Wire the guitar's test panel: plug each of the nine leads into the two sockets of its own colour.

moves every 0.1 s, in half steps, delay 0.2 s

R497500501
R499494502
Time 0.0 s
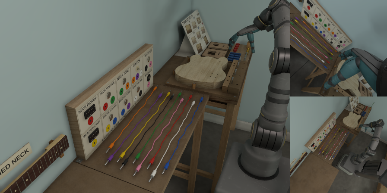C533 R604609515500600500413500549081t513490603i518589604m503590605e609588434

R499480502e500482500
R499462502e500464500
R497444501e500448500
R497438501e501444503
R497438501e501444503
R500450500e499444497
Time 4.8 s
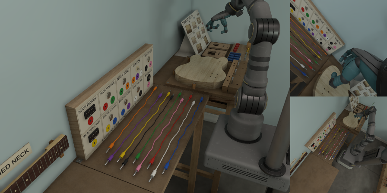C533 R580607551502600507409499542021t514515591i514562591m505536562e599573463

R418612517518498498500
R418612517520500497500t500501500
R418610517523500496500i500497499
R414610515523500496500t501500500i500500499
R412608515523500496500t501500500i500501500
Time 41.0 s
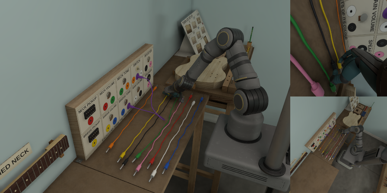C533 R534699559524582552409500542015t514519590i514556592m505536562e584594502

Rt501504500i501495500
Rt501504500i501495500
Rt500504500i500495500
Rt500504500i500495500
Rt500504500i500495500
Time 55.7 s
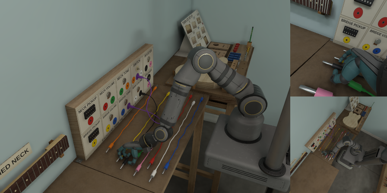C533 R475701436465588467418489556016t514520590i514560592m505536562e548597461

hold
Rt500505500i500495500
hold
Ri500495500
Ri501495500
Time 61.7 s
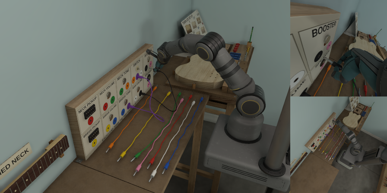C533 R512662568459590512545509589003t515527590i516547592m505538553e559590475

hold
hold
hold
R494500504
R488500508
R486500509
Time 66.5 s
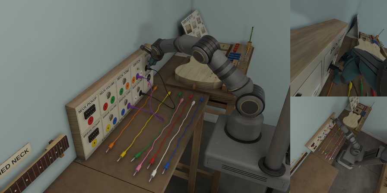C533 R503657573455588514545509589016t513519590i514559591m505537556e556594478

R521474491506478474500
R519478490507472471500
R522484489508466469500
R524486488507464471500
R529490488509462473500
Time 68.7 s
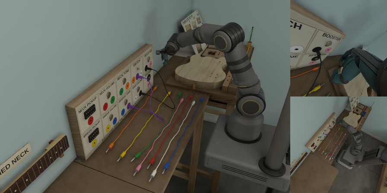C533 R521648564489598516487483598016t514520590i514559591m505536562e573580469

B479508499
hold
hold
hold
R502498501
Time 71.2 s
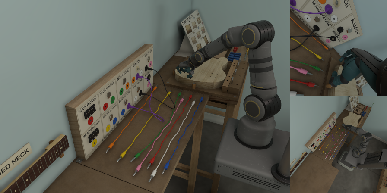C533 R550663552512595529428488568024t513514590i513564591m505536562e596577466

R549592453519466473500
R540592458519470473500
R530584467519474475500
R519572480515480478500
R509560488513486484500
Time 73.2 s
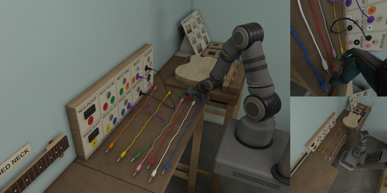C533 R562689543523582553408500540024t513514590i513564591m505536562e591581475

R501554503i500495500
R502548501500504500500t500502500i500495500
R500538500t500502500i501495500
R500522500t500502500i501495500
R500512500t500503500i500495500
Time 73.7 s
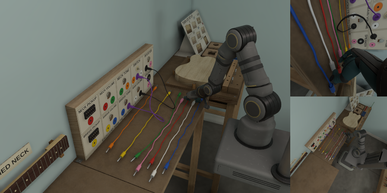C533 R562698543524582552409500542015t514519590i514557592m505536562e586586482

Rt500503500i500495500
Rt500504500i500495500
Rt501504500i501495500
Rt500504500i500495500
Rt500502500i500497500
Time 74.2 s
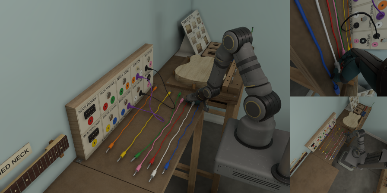C533 R562700543524582552409500542007t514524591i515550592m506536562e585587483

Rt500505498i501495497m500500499
Rt501511494i502489492m500500497
Rt502516491i503485489
Rt502515492m500500497
Rt503516492i500484490m500500497
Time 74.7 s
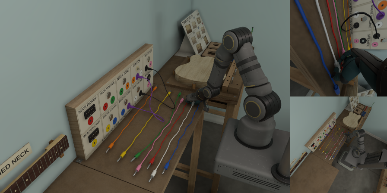C533 R562700543524582552409500542003t514527590i519547591m506537560e586587483

R497492501498500499500
R497474501499500497500m500500497
R490462498497498492500
R481458494493494484500
R470460494488490476500m500500498
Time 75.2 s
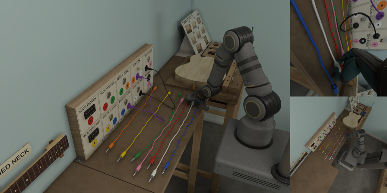C533 R562697543525582551409502542003t515526591i515547592m506537556e586585480

R465462497481484471500
R466466499479478472500
R473470504478472474500m500501499
R480474503482466480500
R483480500492462488500
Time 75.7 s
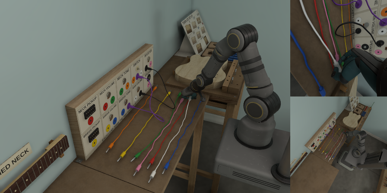C533 R557691542534582546407520532003t515526591i515547592m506537554e586582474

R484484496503462499500
R484486491512464507500
R485486490519468512500
R484486491521474513500
R486486492519480512500
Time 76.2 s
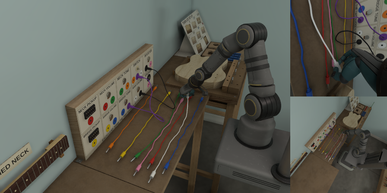C533 R553687541524580555403524506004t515526591i515547592m506538553e597581477

R487486495514486508500
R491488496509492506500
hold
hold
hold
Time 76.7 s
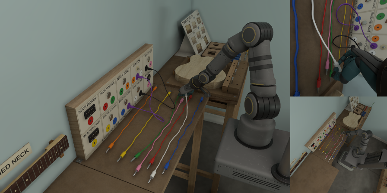C533 R550684540514576564402519499004t516526591i515547592m506538553e600580477

hold
B500499500
B502491501
B505479502
R500502506 B508472503
B507476502
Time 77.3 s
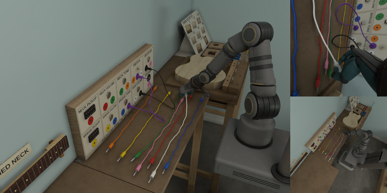C533 R550684542513575564402518499004t516526591i515547592m506538553e601580478

hold
hold
hold
hold
hold
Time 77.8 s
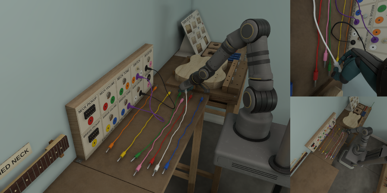C533 R551684550513576564402518498004t516526591i515547592m506538553e602580487

hold
hold
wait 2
R486498499
R474496496
R464488494502496494500
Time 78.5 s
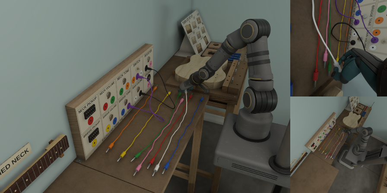C533 R551684550513576564402518498004t516526591i515547592m506538553e602580487

R463474496503490486500
R457448500505482476500
R451422504507478471500t500517491i504484488m500500499
R445400504506472468500
R442390500506468468500
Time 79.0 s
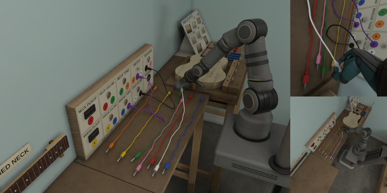C533 R543677550516572567405529491004t516526591i515547592m506538553e597579482

R443396492506464470500
R446412483504462474500
R452440470502458479500
R456468463500456483500
R459498458499454487500
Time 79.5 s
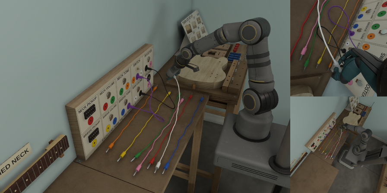C533 R532658548512567573417548470004t515526591i515547592m506538552e598577476

R459522456497452490500
R454544458497452492500
R449564460497452492500
R441582466497454490500
R435598470498454488500
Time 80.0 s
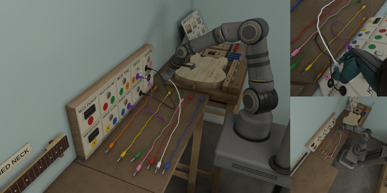C533 R524661540495567574433553447004t515526591i515547592m506538552e597577478

R429606474496456488500
R423608482497460486500
R419600493497466486500e421578557
R419588504498472488500e421582546
R424564513499480493500t502518490i504483488
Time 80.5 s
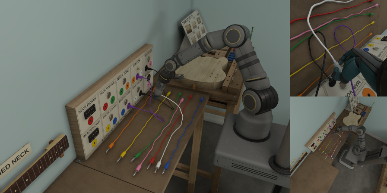C533 R507683534478570568459556428004t515526591i515547592m506538552e584590495

R437542518
R457522515
hold
hold
hold
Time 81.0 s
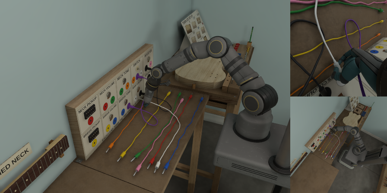C533 R496692537475572565468557424004t515526591i515547592m506538552e575601499

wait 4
R500498500
hold
hold
R499502508
R496504516
R491506516
R489502513
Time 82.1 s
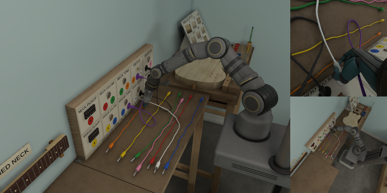C533 R495692538475572565468557425004t515526591i515547592m506538552e574603500

R486500507
R487498506
R487500506
R489498506
R491498505
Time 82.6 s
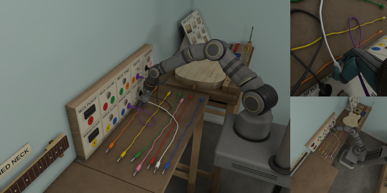C533 R493693540475572565468557424004t515526591i515547592m506538552e572605501

R492498503
hold
hold
hold
R502498501
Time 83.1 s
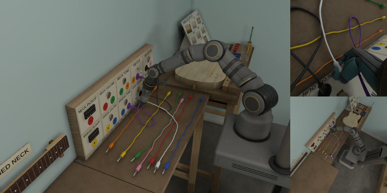C533 R492693540475572565468557424003t516526591i515547592m506538552e572606501

R510498497
R515498495
R518498492
R516498493
hold
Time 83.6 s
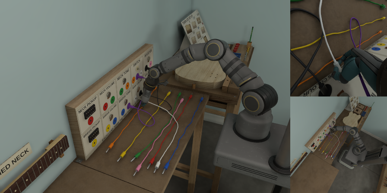C533 R494693539475571565468557425003t516526591i515547592m506538552e573604500

hold
hold
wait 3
R497500503
R491502505
R490502504
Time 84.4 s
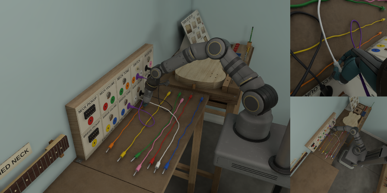C533 R495693539475572565468557425003t516526591i515547592m506538552e574603500

R490500504
R490498504
R488498504
R488498504
R490498504
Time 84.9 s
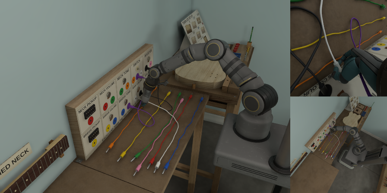C533 R493693539475572565468557425003t516526591i515547592m506538552e572605501

R492498503
hold
hold
hold
R494498504
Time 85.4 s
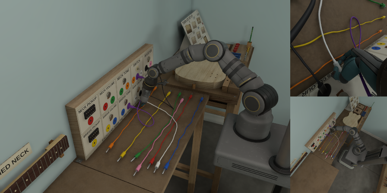C533 R492693540475572565468557424003t517527590i515547592m506538552e572606501

hold
R499498502
R505498498
R510498496
R518500492
R518500492
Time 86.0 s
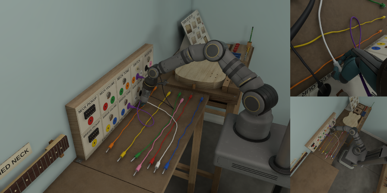C533 R492693540475572565468557425003t516527590i515547592m506538552e572605501

hold
hold
hold
hold
hold
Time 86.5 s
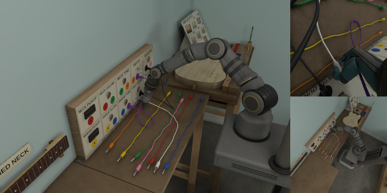C533 R495693538475572565468557425003t516527591i515547592m506538552e574603500

hold
R500498500497506492500
R498498499494510487500
R497498497490514481500
R497500497491514479500
R498500499493512484500
